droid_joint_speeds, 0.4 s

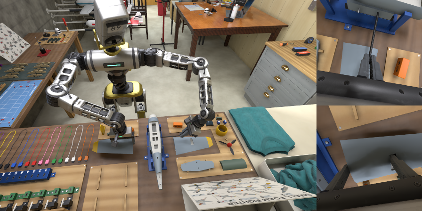R joints 92 5 -111 80 96 -71 74, 446 21 74, 0 0 -100, -2 -100 0, 97. L joints 92 69 -118 79 132 -65 -99, 433 362 71, -1 -54 -84, -100 3 0, 5. Torso joints 476. Base. Camera 913 159 851, -68 8 -72, 12 99 0

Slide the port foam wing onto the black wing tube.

[0.00, 0.00, 0.00, 0.00, 0.00, 0.00, 0.00, 0.12, 0.08, -0.09, -0.09, 0.32, -0.08, 0.25, 0.32, 1.00, 0.001, 0.000, 0.000, 0.000]
